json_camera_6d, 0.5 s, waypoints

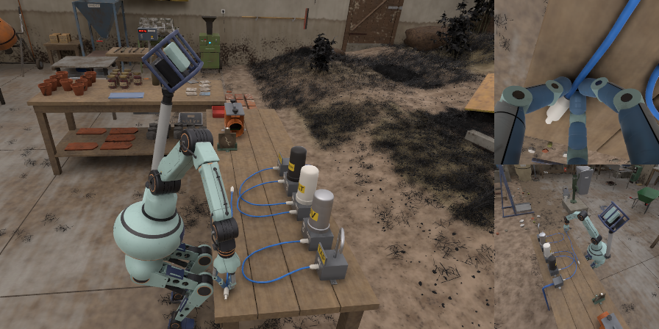R -71 444 1226, 1 89 45, 100 -2 3, 7, tips 0 -15 148, 9 6 148, -7 6 148. Base. Camera 1015, 4 -87 -50
{"arm": {"position": [-0.071, 0.444, 1.226], "rotation": [-0.038, -0.447, 0.894, 0.999, -0.025, 0.030], "gripper": 0.007, "thumb": [0.000, -0.015, 0.148], "index": [0.009, 0.006, 0.148], "middle": [-0.007, 0.006, 0.148]}, "base": [0.000, 0.000, 0.000]}

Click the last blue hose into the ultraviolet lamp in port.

{"arm": {"position": [-0.071, 0.448, 1.227], "rotation": [-0.037, -0.447, 0.894, 0.999, -0.025, 0.029], "gripper": 0.000, "thumb": [0.000, 0.001, 0.140], "index": [-0.011, -0.006, 0.135], "middle": [0.014, -0.007, 0.135]}, "base": [0.000, 0.000, 0.000]}
